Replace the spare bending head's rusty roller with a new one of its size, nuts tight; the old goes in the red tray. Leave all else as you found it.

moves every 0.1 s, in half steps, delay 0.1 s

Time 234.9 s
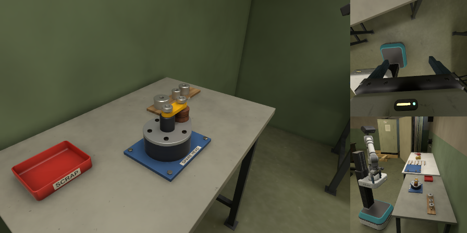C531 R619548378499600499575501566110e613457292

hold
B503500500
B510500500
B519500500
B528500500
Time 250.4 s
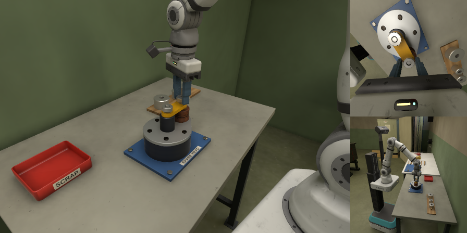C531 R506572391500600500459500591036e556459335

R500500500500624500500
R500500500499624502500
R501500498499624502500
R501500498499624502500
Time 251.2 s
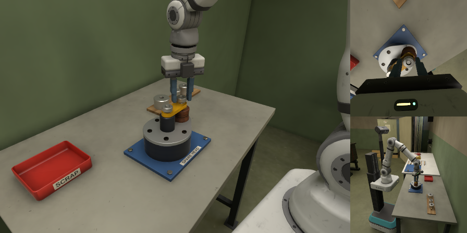C531 R506572391500600500598500520036e556459335

R500498500500624500500
R500500500500622500500
R500500500499622502500
R500500500500624503500
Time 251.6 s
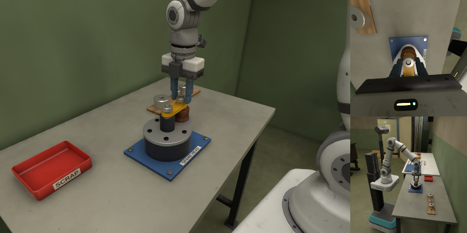C531 R506572391500600500577500436036e556460335

R500498500502624501500
R500500500500624500500
R500500500499616502489
R500500500499574502500
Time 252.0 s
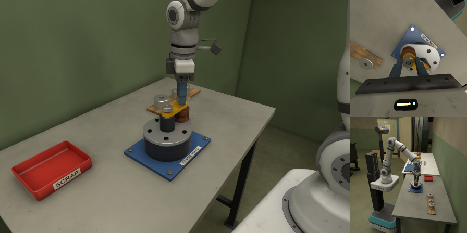C531 R506572391500600500498500400036e556459335

R501500498500528500500
hold
R501500498500500500500
hold
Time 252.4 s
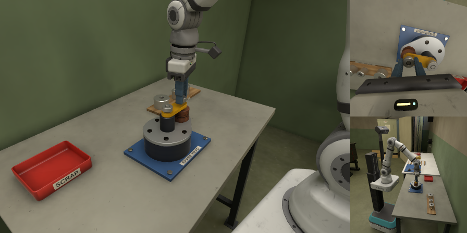C531 R506572391500600500465500406029e556459335

R501500498500500500496
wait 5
R501500498500450500500
R501500498501402498500
R501500498501380498500
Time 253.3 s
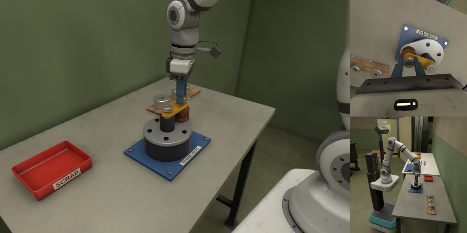C531 R506572391500600500487500401029e556459335

R501500498501376498500
R501500498501376498500
R501500498501376498500
R501500498500376497500
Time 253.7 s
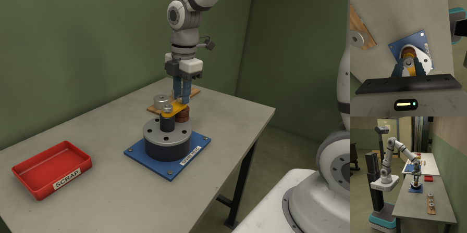C531 R506572391500600500568500427029e556459335

R501500498500378497500
R501500498500378497500
R501500498501378498500
R501500498501378498500
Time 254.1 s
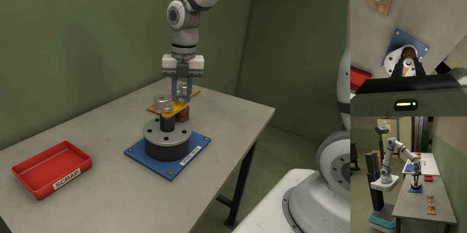C531 R506572391500600500600500506029e556459335

R501498498500378497500
R501498498500378497500
R501498498500378497500
R500498497501378498500
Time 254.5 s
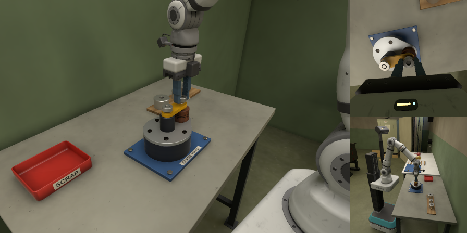C531 R506572391499600500559500581029e556459335

R500498497501378498500
R500498497501378498500
R500498497501378498500
R500498497501378498500
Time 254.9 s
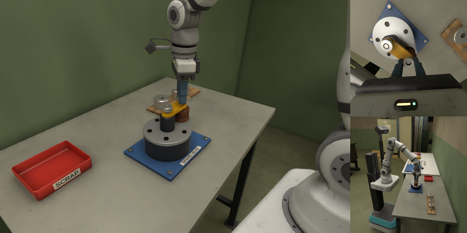C531 R506572391500600500475500597029e556459335

R500498497501378498500
R500498497501378498500
R500498497500378500500
R500498497500378500500
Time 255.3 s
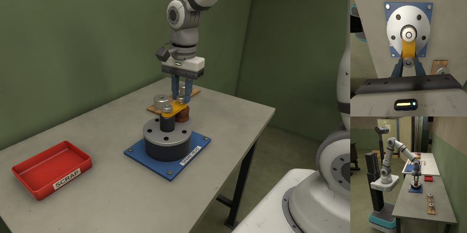C531 R506572391500600500409500542029e556459335

R500498497500384497510
R500498497500416497507
R500500500500462500500
R502500501499532502500
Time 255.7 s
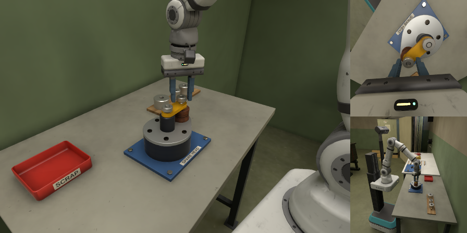C531 R506572391501600500403501474039e556459335

R502500501499590502500
R500500500500618500500
R498500499500624500500
R498500499500624500500
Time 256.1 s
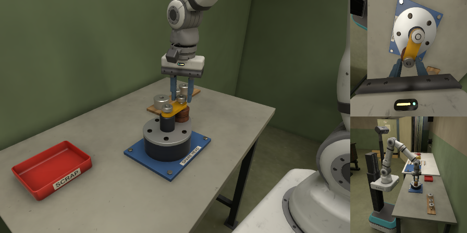C531 R506572391500600500407500535036e556459335

R500498500500624503500
R500498500500624503500
R500500500499624502500
R500500500500624500500
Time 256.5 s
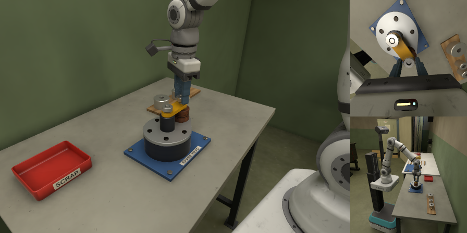C531 R506572391499600500470500595036e557459335

R500500500500624500500
R501500498499624502500
R500500500499624502500
R502500501499624502500
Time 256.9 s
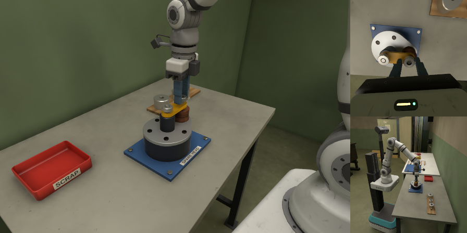C531 R506572391500600500555500583036e556459335

R500500500499624502500
R500500500499624502500
R500500500500624500500
R500498500500624500500
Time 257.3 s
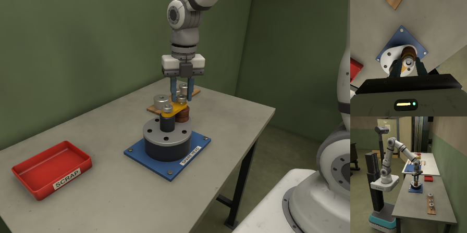C531 R506572391500600500600500509036e556459335

R500498500499624502500
R500500500500624503500
R500500500500624500500
R501500498500622500500
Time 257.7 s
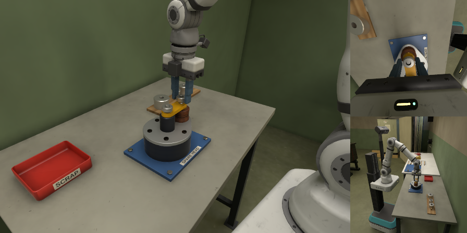C531 R506572391500600500569500427036e556459335

R500500500499622502500
R500500500500624503500
R500498500502616501489
R500500500500574500500
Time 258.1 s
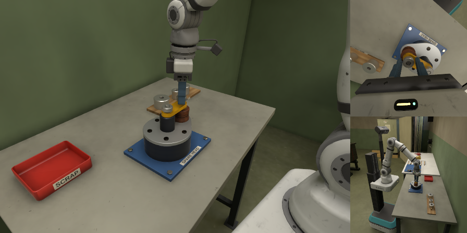C531 R506572391500600500487500401036e556459335

R500500500500528500500
hold
R500500497500500500500
hold
R500500497500500500495
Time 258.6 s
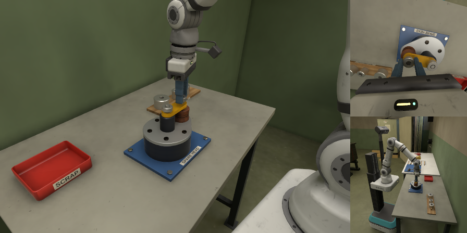C531 R506572391500600500465500406029e556459335

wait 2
R500500497500450500500
R500500497500402500500
R500498497501378498500
R500498497501376498500
